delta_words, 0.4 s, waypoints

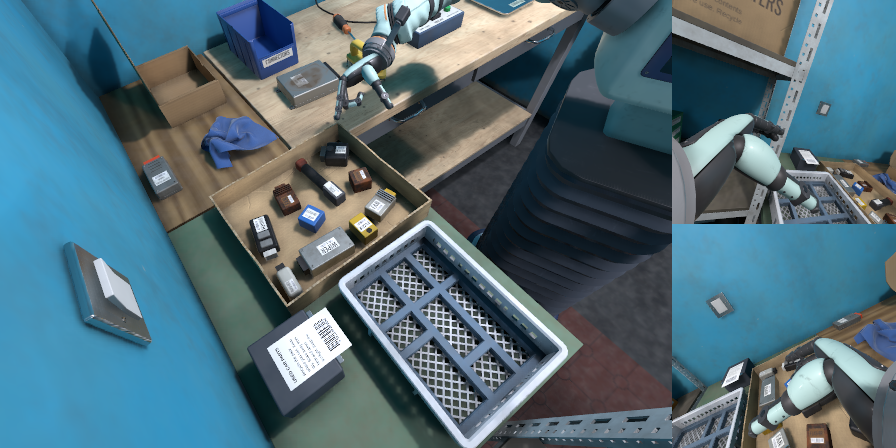R 19 411 510, 14 35 -93, -99 9 -11, 60, tips 13 -10 103, 13 88 104, 5 36 64. L 393 320 54, -69 37 62, 71 18 68, 81, tips 13 10 103, 18 -89 104, 3 -89 105. Base. Camera 1525, -6 84 53, 100 7 0

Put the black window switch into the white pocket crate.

R left 28 down 9 near 11 tipaway 2 ccw 2 tipright 1 open 1t500500500i501501500m500500498 L right 1 tipaway 0 B500500500
